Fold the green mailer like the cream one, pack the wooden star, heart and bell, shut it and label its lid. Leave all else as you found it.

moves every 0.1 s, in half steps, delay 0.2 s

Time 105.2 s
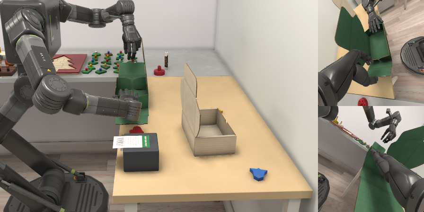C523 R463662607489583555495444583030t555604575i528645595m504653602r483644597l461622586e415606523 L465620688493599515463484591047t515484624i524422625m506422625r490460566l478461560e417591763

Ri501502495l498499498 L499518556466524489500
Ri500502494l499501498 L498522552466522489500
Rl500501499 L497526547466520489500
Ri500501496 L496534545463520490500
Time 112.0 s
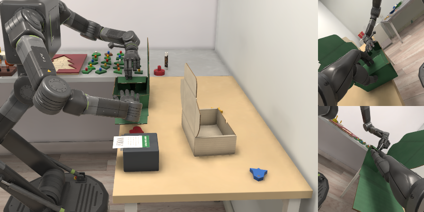C523 R464663607490583555495444583030t556604574i527643597m504653602r483644597l460622585e415607523 L466643667505594466499534594040t515482625i524427625m506428624r490460566l479461560e412605759

Ri501497503 Lm500498503
Lt500497499
Ri501497504l499498503 Lm500497503
Ri501497504 Lt501497499
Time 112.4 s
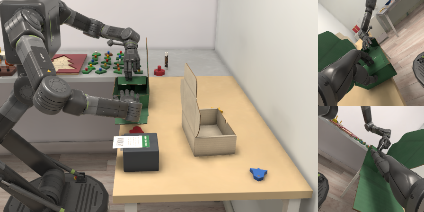C523 R464663607489583555495444583030t556604574i526643597m504653602r483644597l460622586e415607523 L466643667505596473499527596039t515482625i524427625m506428624r490460566l479461560e414604758

Ri501498503l499498502
Ri501497503l499499502 Lt500497500
L500514500506500502500t500496500
R499512502 L500518500512498502500
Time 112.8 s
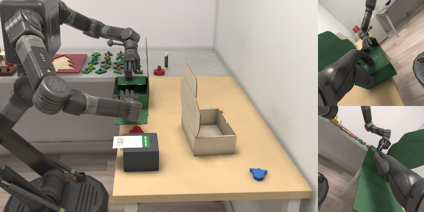C523 R464662607490583555494444583030t556604574i527643597m504653602r483644597l460622586e415607523 L466643667505596473499527596038t515481624i524427625m506427625r490460566l479461560e414604758

R499510502l498498502 L498522499520498502500t500497500m500499502
R499506502l498498502 L499528497526498504500t501493499i500503500m500502500r500500499l500500499
R499506502t502500500i501499502l498498502 L499534497528500505500t501491499i500504500m500503500r500500497l500500497
Rl499498502 L500534500522500503500
